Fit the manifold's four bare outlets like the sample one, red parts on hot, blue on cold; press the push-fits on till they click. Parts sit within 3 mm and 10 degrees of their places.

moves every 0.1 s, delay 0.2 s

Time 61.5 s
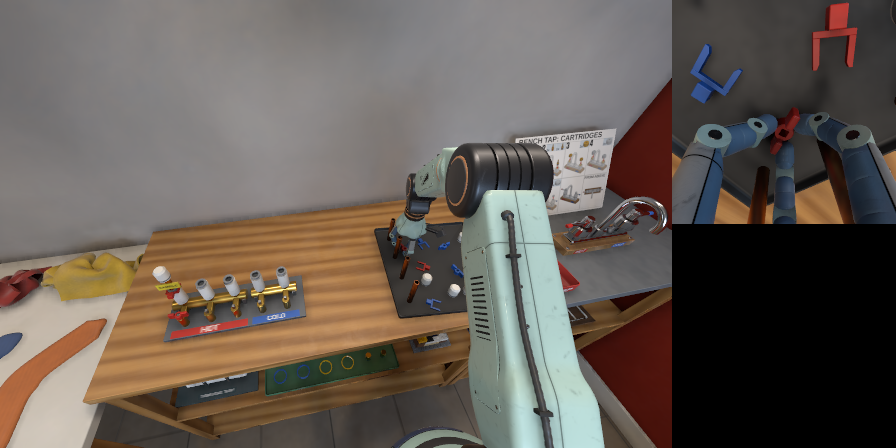C545 R557674390500600500415500448019t500484647i514509647m484510647e554557322 E489545

Rm505497499
Rm503498499
Rt500508497i492495496m506496496
Rt500513494i486491492m511492493
Rt500511495i488493494m509493495
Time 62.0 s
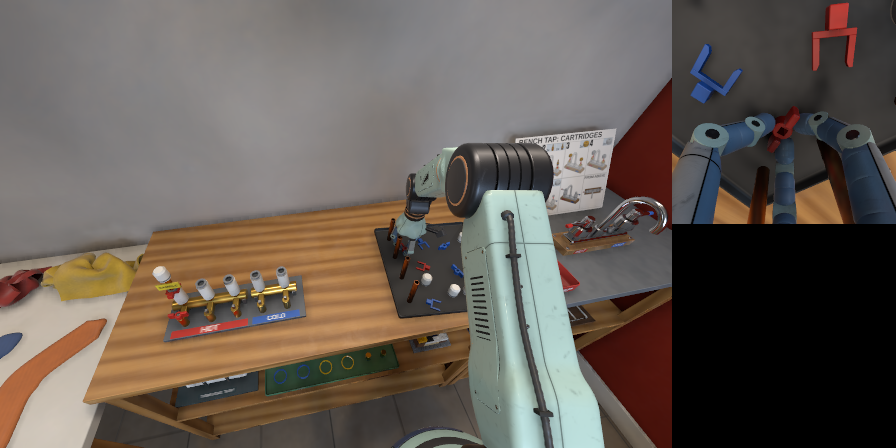C545 R557674390500600500415500448017t500482647i515509647m488508647e554558322 E489545

Rt500512494i489492493m509493494
Ri490492494
Ri490491494m509493494
hold
R500493500
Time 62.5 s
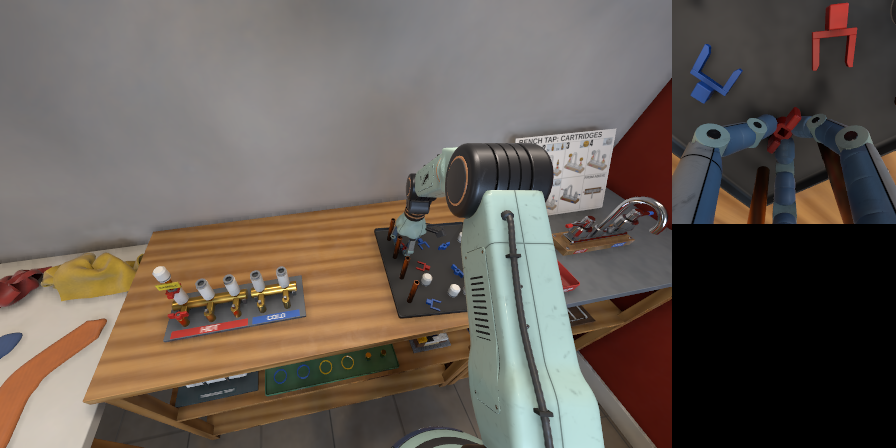C545 R557674390500600500415500448012t500484646i512508646m490507645e554558322 E489545

R500484500
R500469500
R500457500
R500453500
R498458499500501500500i490490494m508492495
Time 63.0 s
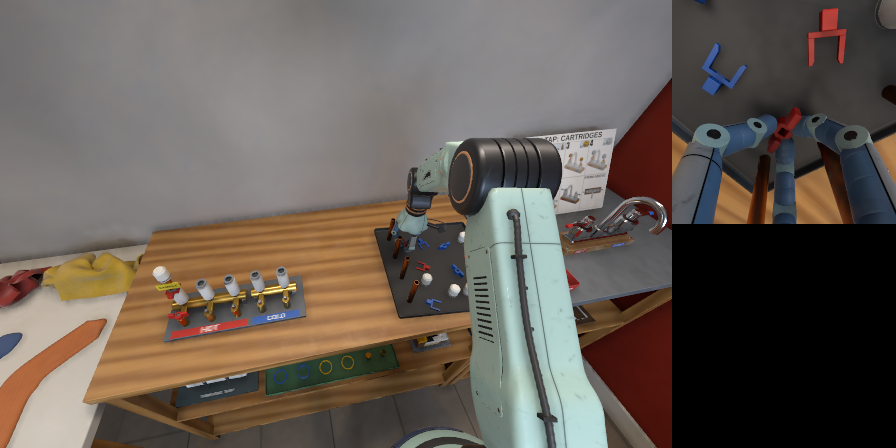C545 R557664390500600500415500448012t500484646i512508646m490507645e553551318 E489545

R489466494500506500500
R477475487499511500500
R465482481499515500500
R457486477499518500500t500512494i489490493
R453490474500519500500t500514493i487489491m510491493
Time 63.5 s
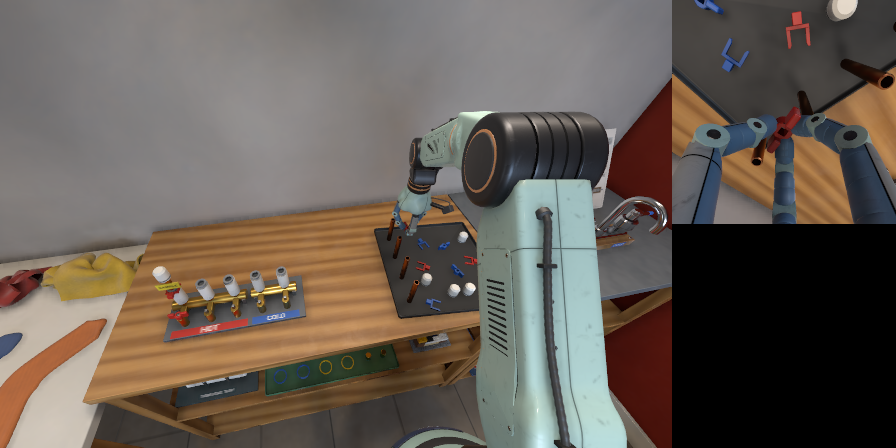C545 R551645387500600500409500458012t500484646i512508646m490506645e549540309 E489545

R452493474500518500500t500515492i486488490m512490492
R452495474499518500500t500516492i485487490
R451497475499519500500
R452498475500518500500
R452498475500518500500
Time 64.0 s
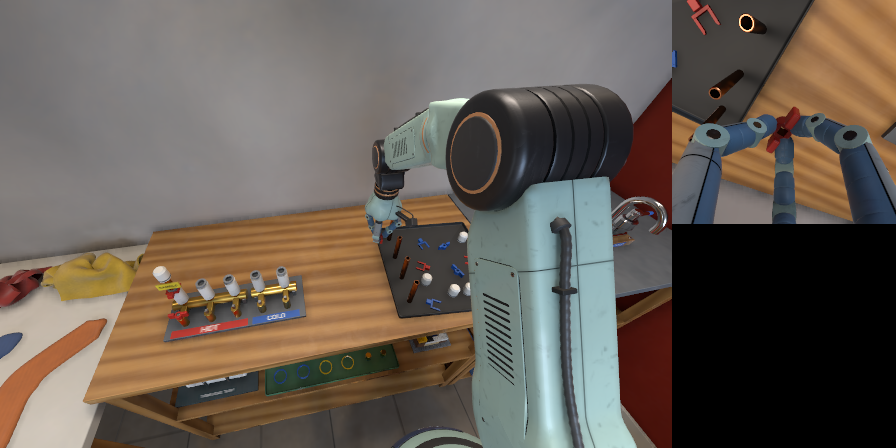C545 R525640373501600500400501492011t500484647i512507646m490506645e538532299 E489545

R451499475499519501500
R452500475499519501500
R451500476500519500500
R452501476500518500500
R452503476500518501500
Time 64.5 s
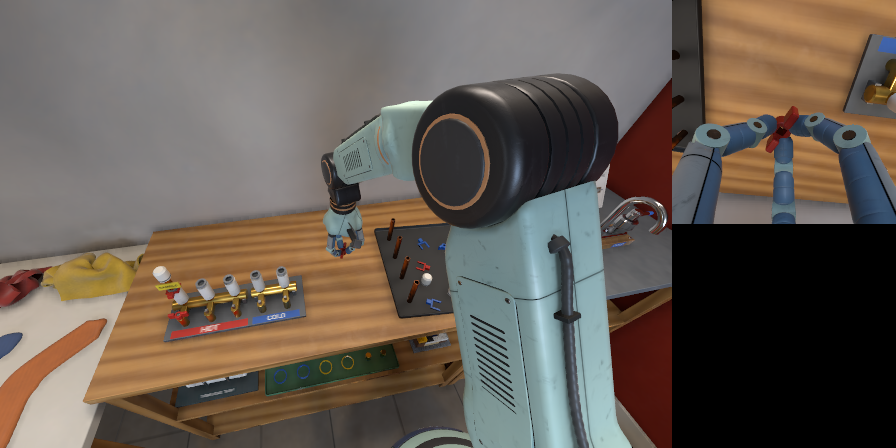C545 R498640359501600500404501527011t500484646i512506646m491505645e528530292 E489545

R451503476500518501500
R451503477499518501500
R451504477499519500500
R451505478500519500500
R450505478500519501500
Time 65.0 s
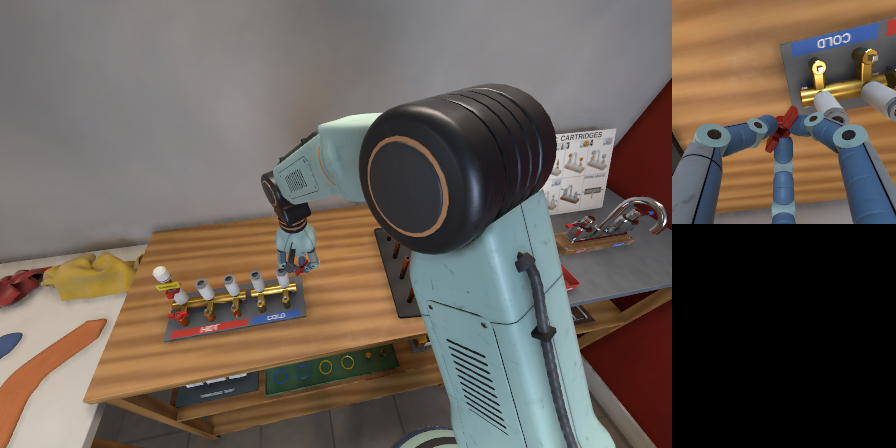C545 R474641347501600500416500555010t500485646i512506646m491505645e519532290 E489545

R451506479500518501500
R450508479500518501500
R449509480500519500500
R450510482500519500500t500516491m511492493
R450512484500518501500
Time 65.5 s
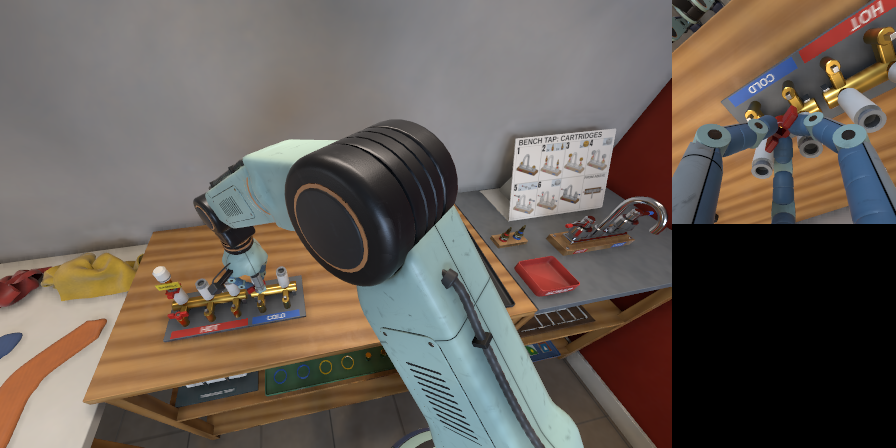C545 R444645334501600500443501582010t500485646i512505645m491504645e502540287 E489545

R452515487500517501500
R457518493500516501500
R465519500501514501500
R478516505501510501500
R490511507500506501500
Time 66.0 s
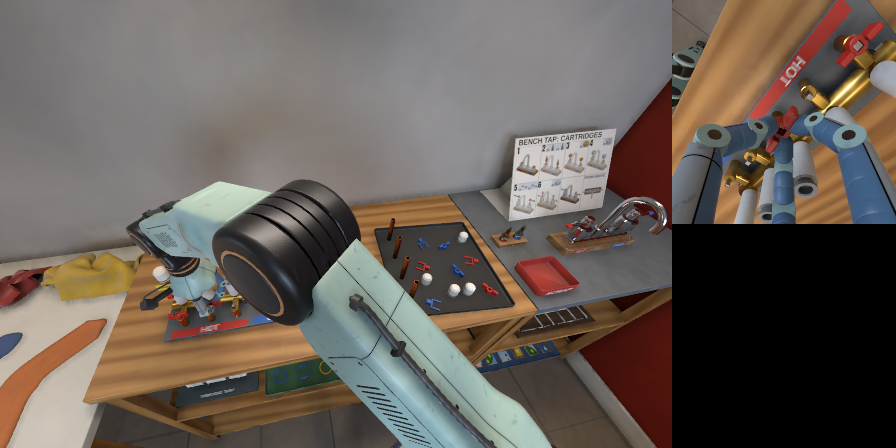C545 R419652327501600499473501596010t500485646i512506646m491505645e486556287 E489545

R498506506500503501500t500514493i487489491m507491495
R500502503t500511494i490491493m504493497
hold
Rt500513494
Rt500514493i491491494
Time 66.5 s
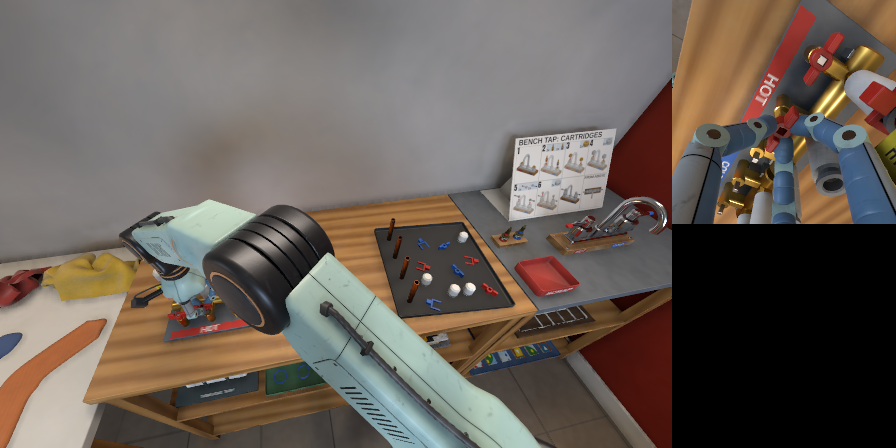C545 R414657329500600500481500598011t500484646i512506646m490505645e483560289 E489545

R501502500500497501500
R501504501501494502500
R501505501
R501505500500499501500
R500506500
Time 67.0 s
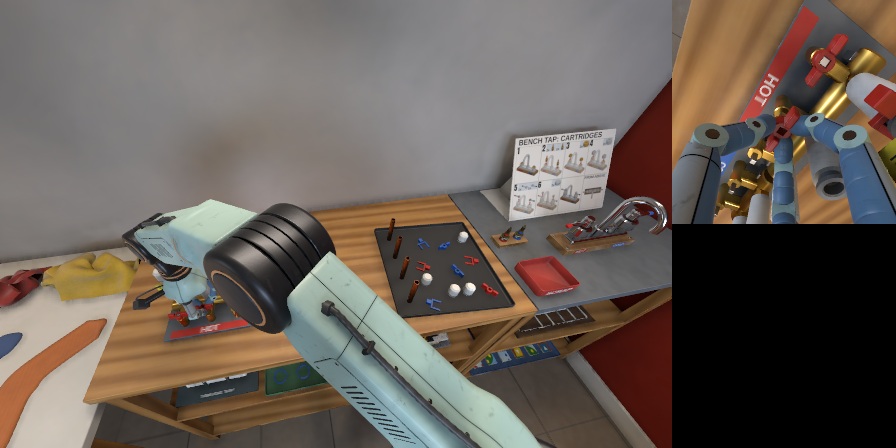C545 R415658329498600501476499597012t500483647i512507646m490505645e484560289 E489545

R500506500
R500506500
R500506500i492490494m504494497
R500506500
R500505500
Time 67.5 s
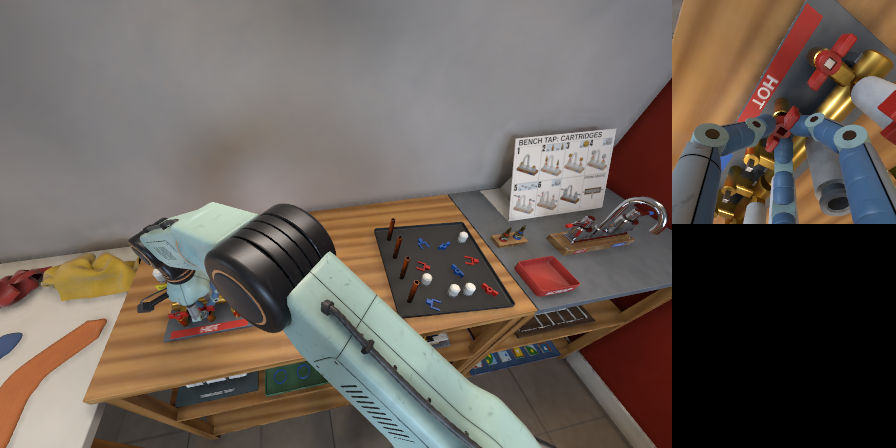C545 R415661329498600500475499597012t500483647i512507646m490505645e484561289 E489545

R500503500
Rt500515492i491489493m505493496
R499502500t500517492i489488492m506491496
Rt500517491i487486490m508490494
R500500500t500518491m509489494
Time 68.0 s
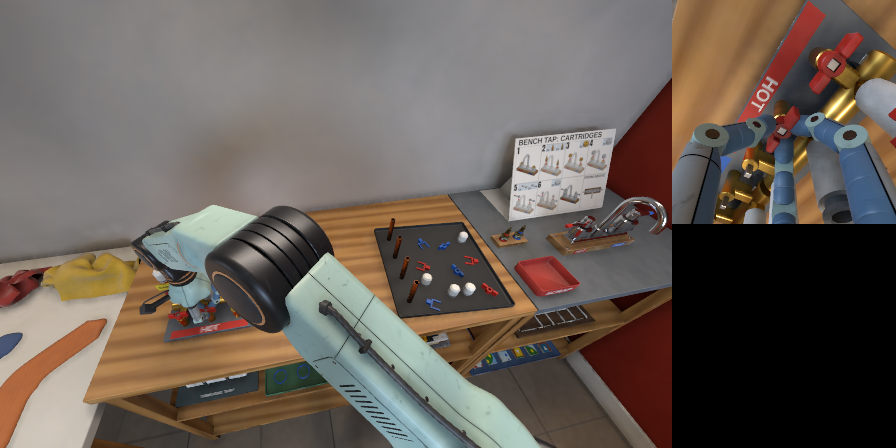C545 R415662329498600500475499597012t500483646i512507646m490506645e483561290 E489545

Ri487486490
hold
hold
Rt500517491i486488491m509491494
Rt500508496i494493496m504495497
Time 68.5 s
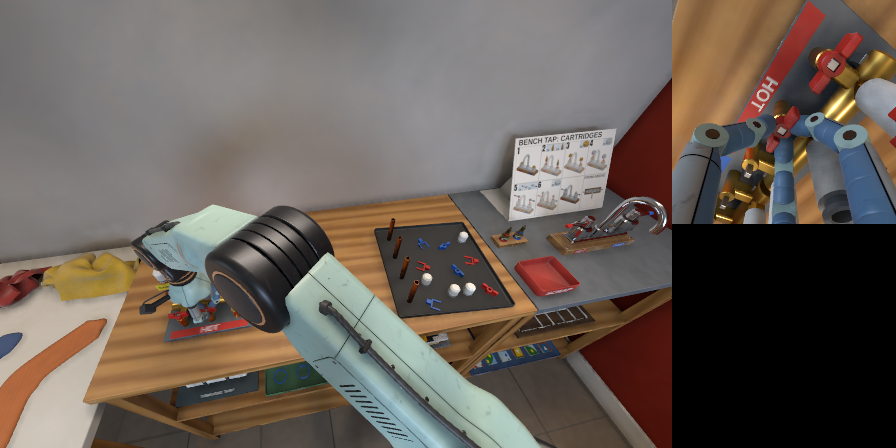C545 R415662329498600500475499597012t500483646i512507646m490505646e483561290 E489545

Rt500499500i501500500m499500500
Rt500498500i502501500m498501500
Rt500496500i504502500m496502500
Rt500494500i506503500m491505500
Rt500493500i507504501m490505501
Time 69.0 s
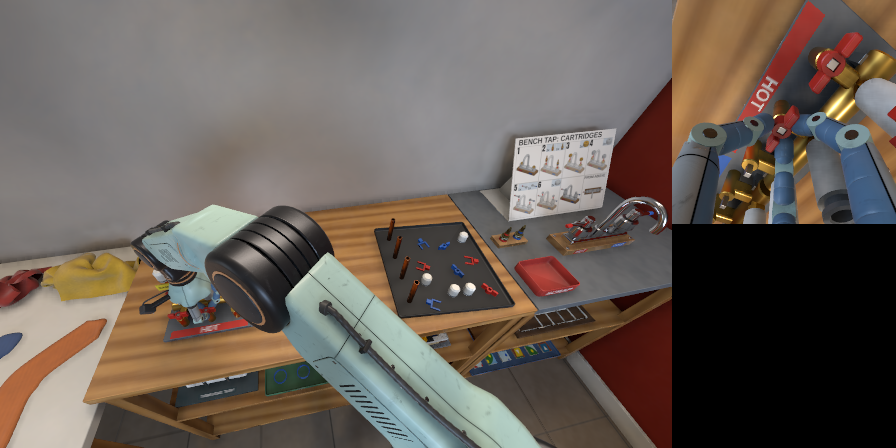C545 R415662329498600500475499597017t500480647i514508646m489507646e483561290 E489545

Rt500498500i505503501m493504501
hold
R500497500i500501500
R501492500
R502487495
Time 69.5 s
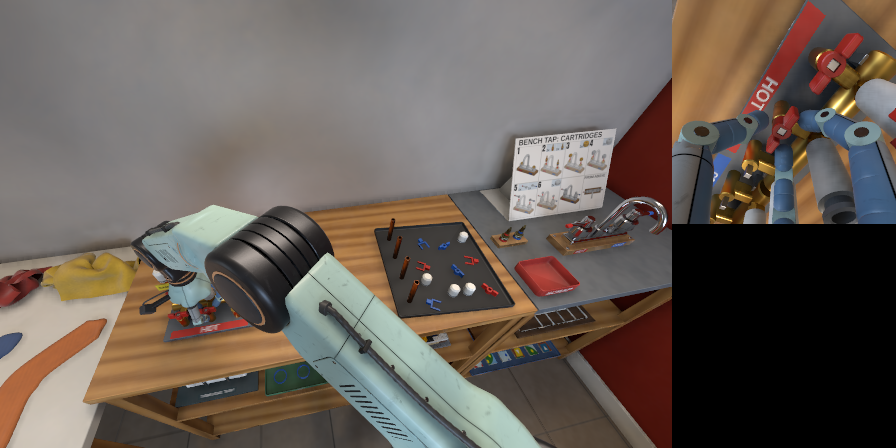C545 R415662329498600500475499597031t500476647i520512647m480512646e484561289 E489545

R504483490
R505484484
R505491479
R504497481
R503499487
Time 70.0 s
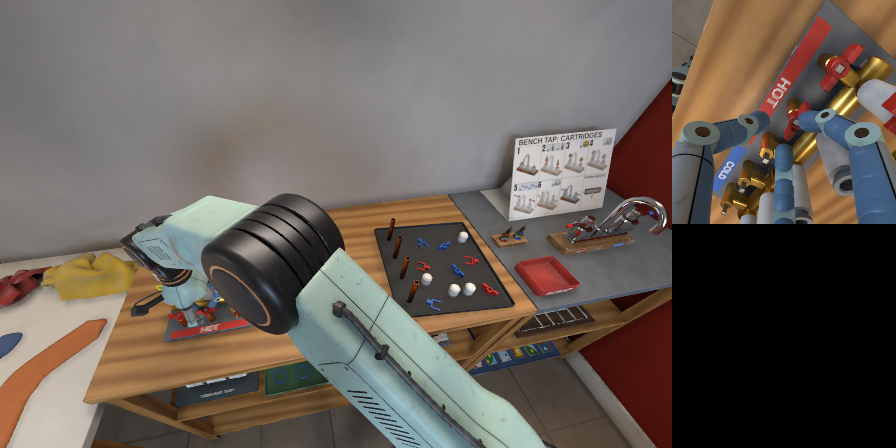C545 R417655323497600501475499597031t500477647i520512647m480512646e486553285 E489545

R501499494
hold
R500500500
hold
Rt500499500i501500500m499501500
R505499501t500491500i508504500m492504500
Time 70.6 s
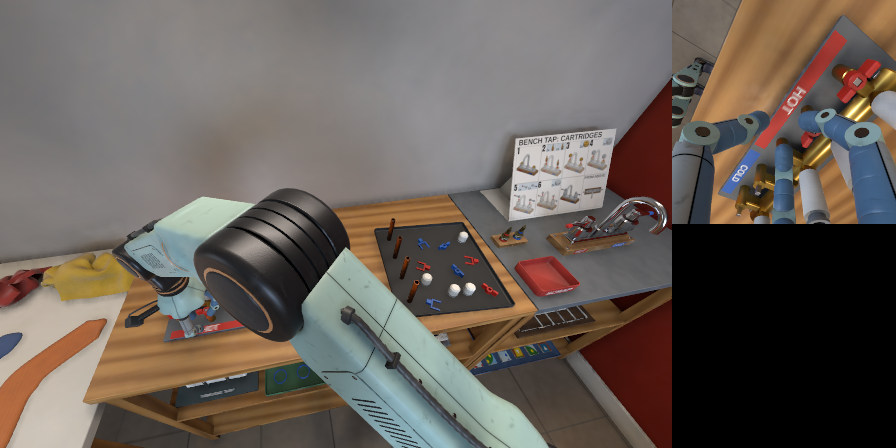C545 R418654319498600500475499597031t500477647i520512647m480512646e487551284 E489545

R513498502500502500500
R526496504500504500500
R540494506500506500500t500498500
R548493507500508499500m499501500
R552492508500509499500
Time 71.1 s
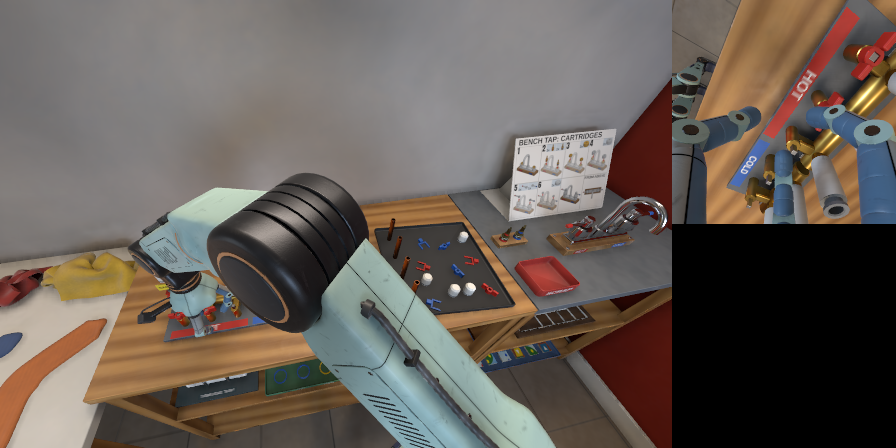C545 R428653321497600501481499598048t500468647i527516647m472515647e494544284 E489545

R554492509500508499500
R555493509500508499500
R554493509500509499500
R554493509499509499500
R554494509499509499500
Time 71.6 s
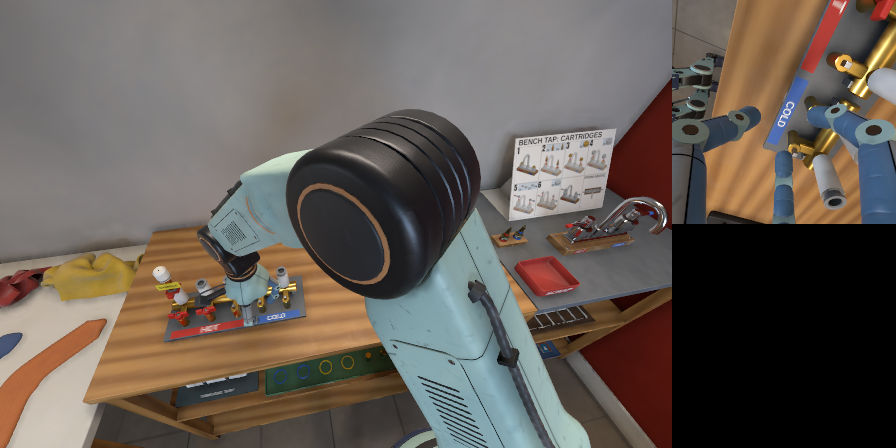C545 R457649326498600501497499600048t500468647i528516647m472516647e511531283 E489545

R552494508500508499500
R553494509500508499500
R554494509500509499500
R553495509500509499500
R554495509500508499500
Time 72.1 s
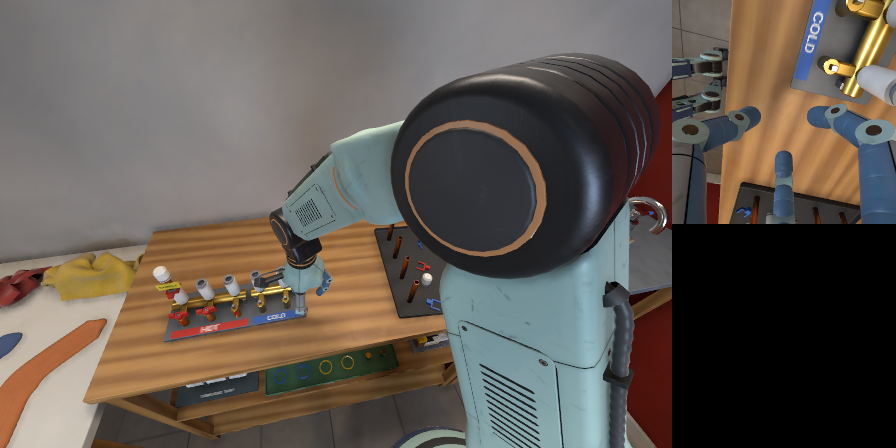C545 R487646331498600501513499599048t500468647i528516647m472516647e527524280 E489545

R553496509500508499500
R553496509500508499500
R553496509500508499500
R553497509500509499500
R554498510500509499500
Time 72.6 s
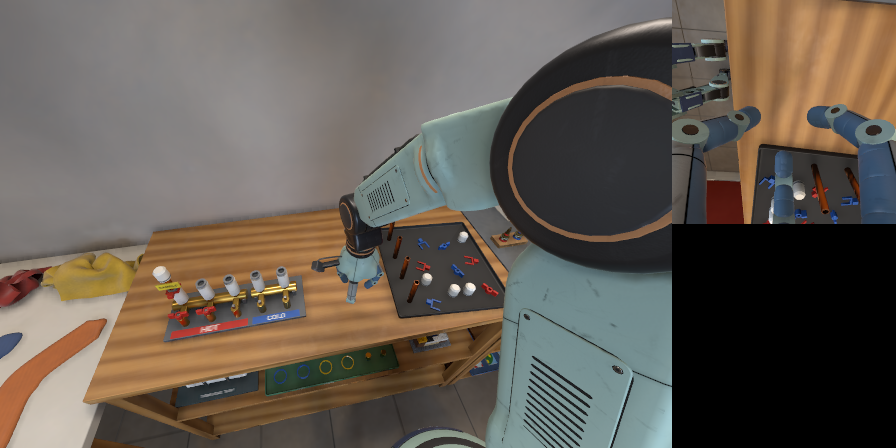C545 R517644335498600501528500596048t500468647i528516647m472516647e540520277 E489545

R554498510499508498500
R554498510500508498500
R555499510500509499500
R554500509500509499500
R555501509500509499500
